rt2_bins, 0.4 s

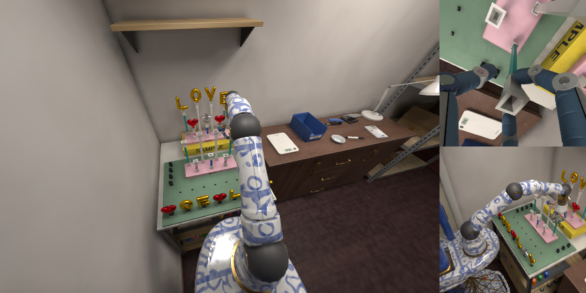R 645 -95 223, -2 -2 -100, 100 0 -2, 24, tips 0 -31 147, 14 2 140, -15 2 141. Base. Head -14 45. Camera 18 132 814, 69 -17 -71, -24 -97 0

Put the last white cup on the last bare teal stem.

0 128 128 132 128 128 128 205 128 126 128 140 129 132 116 129 132 128 128 128 128 128
